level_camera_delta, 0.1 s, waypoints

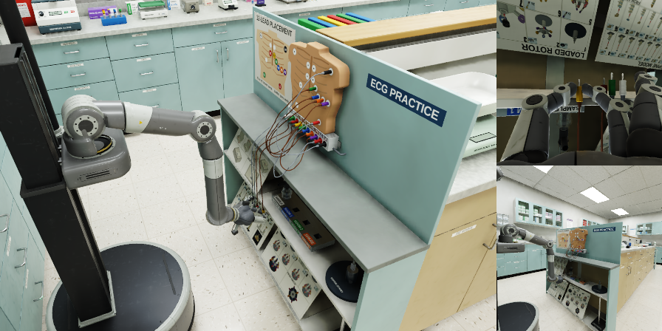R 41 1151 1294, 70 47 54, -61 0 79, 5, tips 0 -15 175, 30 104 173, 0 13 177, -30 101 173. Base. Camera 1580, -1 56 83, 100 2 0

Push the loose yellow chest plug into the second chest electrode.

R492500496500501499495t500525486i500499500m500459475r500497502 B500500500
